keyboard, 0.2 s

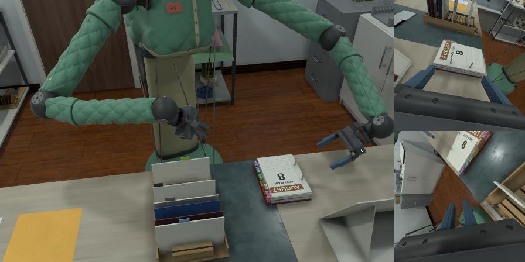R 3 799 1010, 62 72 32, -30 59 -75, 18. L 454 885 964, -84 54 -10, -12 0 99, 110. Base. Camera 1012, -2 62 79, 100 3 0

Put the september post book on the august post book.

R> a18 r13 s6 k5 q5 j4
